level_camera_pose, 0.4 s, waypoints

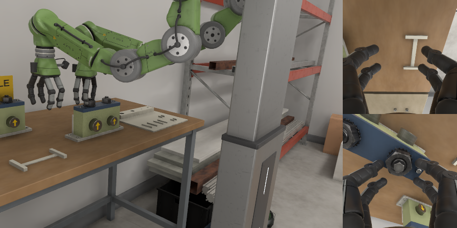R -315 284 1203, -2 100 0, -7 0 -100, 51, tips 18 -34 147, 18 33 147, -18 32 147, -18 -32 147. L -398 262 1022, 1 100 0, 82 -1 -57, 70, tips 18 43 146, 18 -43 146, -18 -43 146, -18 43 147. Base. Camera 426, 2 25 97, 100 -9 0
R421571551498600500493500400051t500500500i500500500m500500500r500500500 L401566506501600500582499443070t500500500i500500500m500500500r500500500 B500500500

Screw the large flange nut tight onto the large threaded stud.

R423571547499600498576500435051t500499500m500501500 L401566505500600500582499443070r500501500
